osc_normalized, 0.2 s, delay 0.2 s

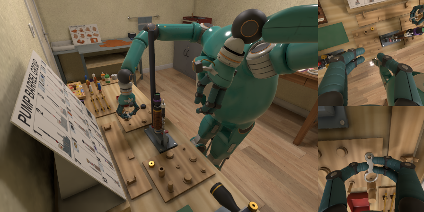R 537 -40 65, 4 3 -100, 96 26 4, 6, tips 0 -13 128, 12 10 131, -12 11 130. L 319 333 338, 30 -17 -94, -9 -98 15, 28, tips 0 23 146, 12 -22 146, -12 -23 146. Base. Camera 542 733 617, -19 -82 -54, -97 23 -1

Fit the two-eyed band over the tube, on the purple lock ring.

[-0.008, 0.139, 0.261, -0.003, 0.033, -0.007, 1.00, 0.000, 0.000, 0.000, 0.000, 0.000, 0.000, 0.000, 0.000, 0.000, 0.000, 0.000, 0.000, 0.000, 0.000, 0.000, 0.54, 0.000, 0.000, 0.000, 0.000, 0.000, 0.000, 0.000, 0.000, 0.000, 0.000, 0.000, 0.000]
